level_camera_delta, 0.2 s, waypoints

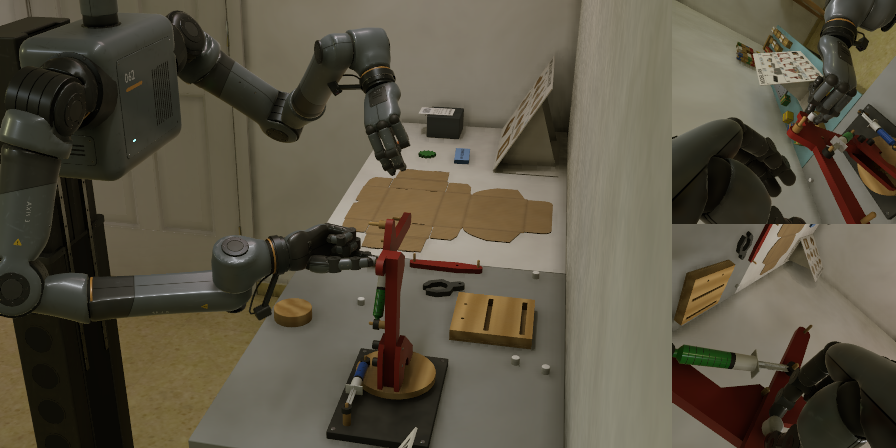R 43 633 1284, 96 0 -28, 28 1 96, 3, tips 17 32 123, 25 58 125, 6 45 65, -13 42 58. L 101 525 1454, 41 91 -10, 16 4 99, 29, tips 17 -24 123, 26 -69 125, 6 -70 125, -13 -40 67. Base. Camera 907, -1 41 91, 100 1 0

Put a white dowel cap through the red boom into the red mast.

R504500499500500500497t502507498i499494498m500500500r500500500 L500500500500500500501t500501500i500500500m500500500r500500500 B500500500
